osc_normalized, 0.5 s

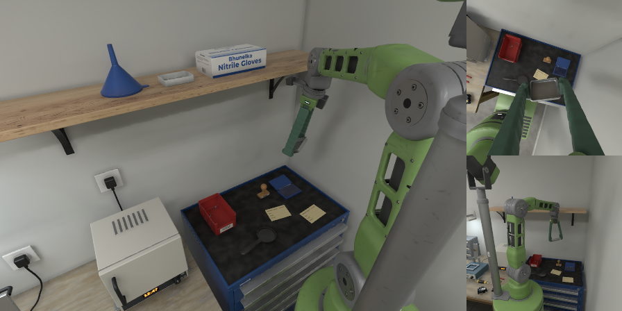R 524 -184 418, 26 -3 -96, 40 -91 13, 85. Camera -43 421 902, 72 -42 -55, -53 -85 -3

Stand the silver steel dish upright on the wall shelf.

[0.001, -0.199, 0.685, 0.112, -0.276, -0.252, 0.00]
